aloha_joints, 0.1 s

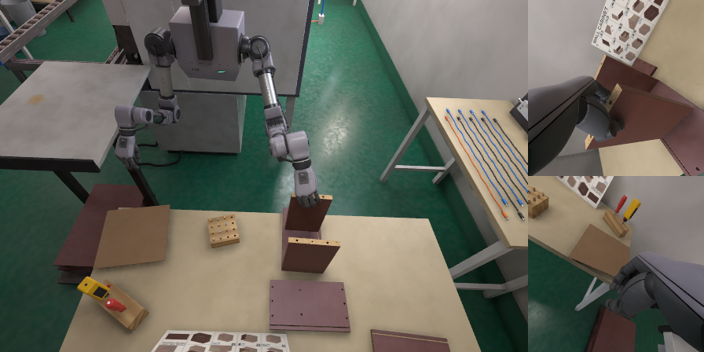R joints 7 3 126 2 -96 2, 463 -278 923, -1 1 -100, 100 -1 -1, 17, tips 16 31 125, 22 62 125, 5 63 125, -11 40 66, -27 38 59. L joints 41 18 85 0 -86 -18, 635 474 1030, 1 42 -91, -100 5 1, 11, tips 15 -35 124, 22 -61 125, 5 -60 125, -12 -59 121, -31 -59 109. Torso joints 445. Base. Camera 1177 339 1855, -61 -4 -79, -10 99 3
[0.717, 0.322, 1.482, 0.006, -1.504, -0.321, 0.11, 0.015, -0.035, 0.124, 0.022, -0.061, 0.125, 0.005, -0.060, 0.125, -0.012, -0.059, 0.121, -0.031, -0.059, 0.109, 0.123, 0.045, 2.197, 0.042, -1.683, 0.037, 0.17, 0.016, 0.031, 0.125, 0.022, 0.062, 0.125, 0.005, 0.063, 0.125, -0.011, 0.040, 0.066, -0.027, 0.038, 0.059, 0.445, 0.000, 0.000, 0.000]

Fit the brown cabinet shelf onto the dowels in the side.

[0.718, 0.319, 1.479, 0.002, -1.502, -0.321, 0.00, 0.023, -0.084, 0.090, 0.019, -0.028, 0.106, 0.005, -0.043, 0.116, -0.011, -0.051, 0.118, -0.036, -0.059, 0.108, 0.124, 0.043, 2.196, 0.040, -1.682, 0.036, 0.17, 0.015, 0.030, 0.125, 0.022, 0.062, 0.125, 0.005, 0.063, 0.125, -0.011, 0.040, 0.066, -0.027, 0.038, 0.059, 0.445, 0.000, 0.000, 0.000]
